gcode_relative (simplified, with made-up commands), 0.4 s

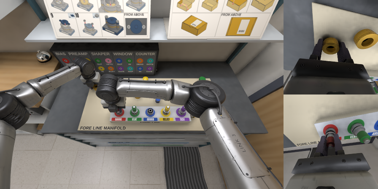R 456 119 103, 0 0 -100, 0 -100 0, 21. L 639 289 30, 0 0 -100, 0 -100 0, 44. Base. Head 0 59. Camera 228 0 603, 52 0 -85, 0 -100 0

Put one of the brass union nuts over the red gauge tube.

T1 G91 G1 X37.2 Y-12.2 Z34.7 A0.5 B-1.8 C3.2 S57.0
T2 G91 G1 X0.0 Y0.0 Z0.0 A0.0 B0.0 C0.0 S33.6
